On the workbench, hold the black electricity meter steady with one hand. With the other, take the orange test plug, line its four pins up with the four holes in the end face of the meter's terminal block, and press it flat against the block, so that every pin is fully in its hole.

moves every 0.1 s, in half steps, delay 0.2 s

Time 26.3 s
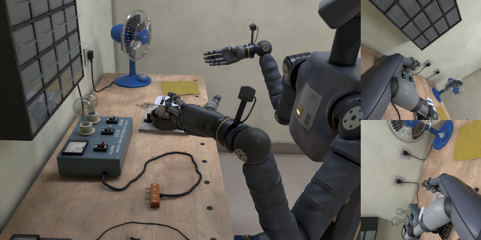C526 R538592597420491440443542571096t515488623i521606624m504606625r487607622l472604602e619655577 L506579438499499600600501501096t515512623i521394624m504394625r487393622l472396602e567653393

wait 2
Li501500500r500511501l500502501
Li502500500m501500500r500542494l502524507
Lm502500500r502564467l506554496
Lr503552448l507561468
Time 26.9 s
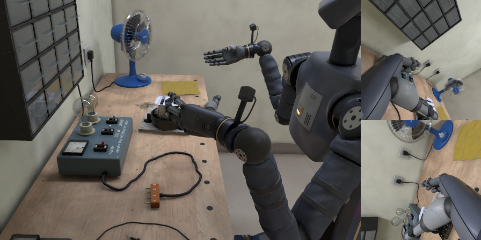C526 R538592597420491440443542571096t515488623i521606624m504606625r487607622l472604602e619655577 L506579438499499600600501501096t515512623i522395624m504394625r487400622l472398603e567653393

Li501500500l504538454
Ll502512463
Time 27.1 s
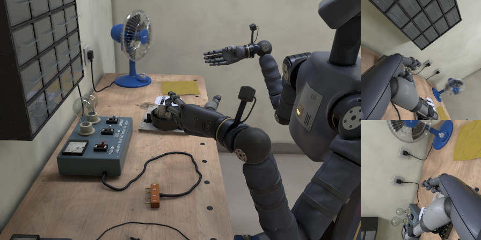C526 R538592597420491440443542571096t515488623i521606624m504606625r487607622l472604602e619655577 L506579438499499600600501501096t515512623i523395624m505394625r488449603l476437606e567653393

Ll500500483
Lr500499495
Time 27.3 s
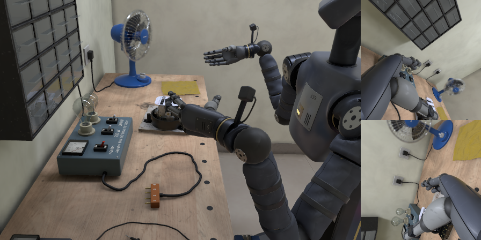C526 R538592597420491440443542571096t515488623i521606624m504606625r487607622l472604602e619655577 L506579438499499600600501501096t515512623i523395624m506394625r490461572l478462570e567653393

Rt500499499i500502499 Ll500500498
Rt500492497i500509496m500505498r500503499
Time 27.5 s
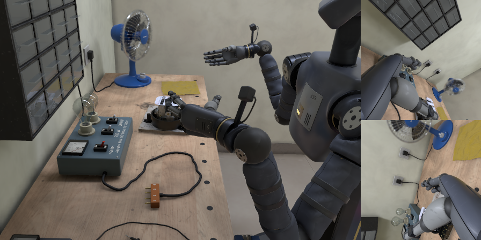C526 R538592597420491440443542571096t515488623i521606624m504606625r487607622l472604602e619655577 L506579438499499600600501501096t515512623i524395624m506394625r490461570l479461561e567653393

Rt498485492i500513493m500514492r500510495l499505497
Rt499480487i500521486m500519487r500514491l499511492
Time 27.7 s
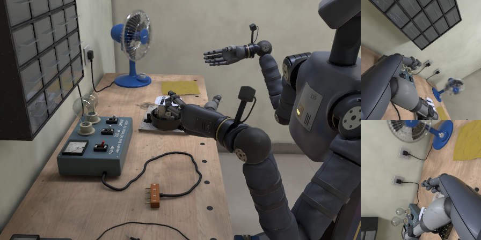C526 R538592597420491440443542571096t515488623i521606624m504606625r487607622l472604602e619655577 L506579438499499600600501501096t515512623i524395624m506394625r490460567l478461560e567653393

Rt499483487i500519485m500518486r500520485l498518484
Rr500514488l499513487
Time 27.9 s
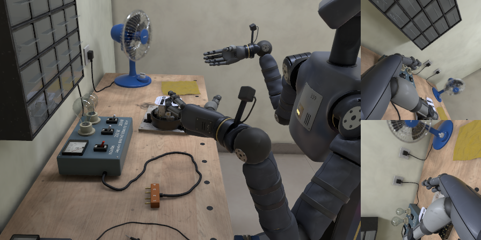C526 R538592597420491440443542571096t514478618i521613621m504615621r487613619l471607601e619655577 L506579438499499600600501501096t515512623i524395624m506394625r490460567l478461560e567653393

Rt501496495m500506495r500510492
Rl499504495
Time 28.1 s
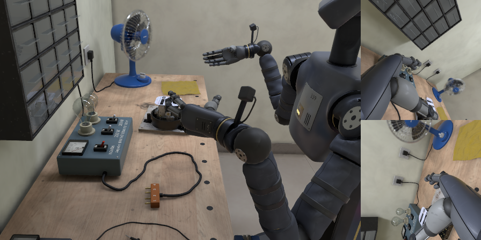C526 R538592598420491440443542571096t514465608i521628609m504628610r487627608l470620589e619655577 L506579438499499600600501501096t515512623i524395624m506394625r490460567l478461560e567653393

hold
R500494500 L500494500
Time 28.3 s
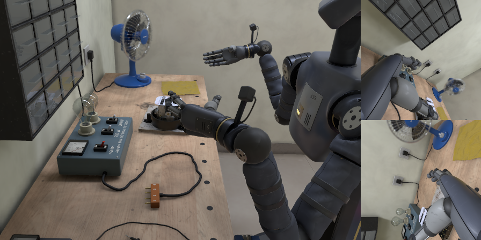C526 R538592597420491440443542571096t515464607i521630607m504630609r487631605l471621589e619655577 L506579438499499600600501501096t515512623i524395624m506394625r490460567l478461560e567653393

R500482500l499503496e500482500 L500482500e500482500
R500466500e501466498 L500466500e502466501
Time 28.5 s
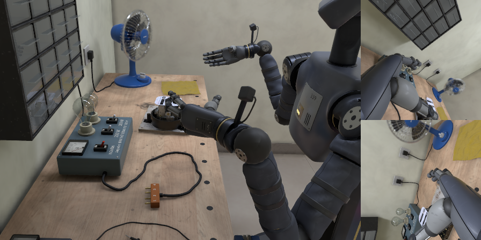C526 R538592597420491440443542571096t515464606i521630607m504630608r487631605l470622587e619655577 L506579438499499600600501501096t515512623i524395624m506394625r490460567l478461560e566653393

R501454498e499454502 L501454498e498454499
R501450498e498454508 L501448498e493452496
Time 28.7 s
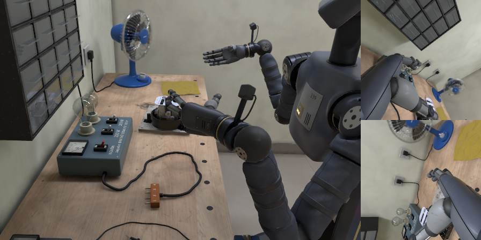C526 R538589598420491440443542571096t515464606i521630607m504630608r487631605l470623586e619651578 L506576438499499600600501501096t515512623i524395624m506394625r490460567l478461560e566649393

R500452500e499456506 L500452500e495454497
R499458502e500458500 L499460502e500460500
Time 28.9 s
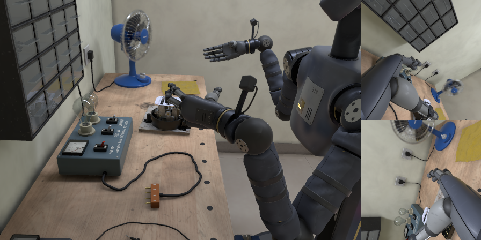C526 R538584597420491440443542571096t515464606i521630607m504630608r487631605l470623586e619646578 L506571438499499600600501501096t515512623i524395624m506394625r490460567l478461560e565644392

R502460501e501460498 L500462500e502460501
R502462501e500462496 L500462500e504462502
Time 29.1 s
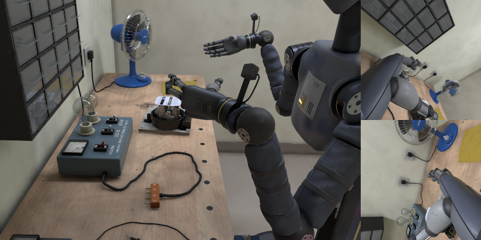C526 R538579597420491440443542571096t515464606i521630607m504630608r487631605l470623586e619642579 L506566438499499600600501501096t515512623i524395624m506394625r490460567l478461560e565640392

R500472500e502468488 L500472500e512468504
hold
